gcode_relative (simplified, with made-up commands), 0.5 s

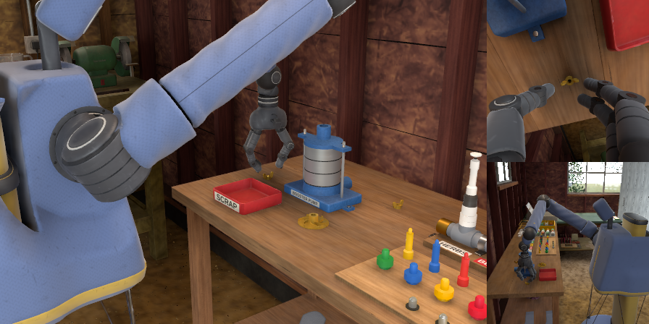R 682 84 50, 1 0 -100, -94 34 0, 44, tips 0 -35 176, 15 36 178, -15 28 177. Base. Camera -262 -1198 594, 52 79 -32, 83 -56 -2

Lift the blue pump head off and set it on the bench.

G91 G1 X5.5 Y-39.3 Z100.1 A0.0 B0.0 C0.0 S50.4
M100 (middle) 0.0 0.9 0.2
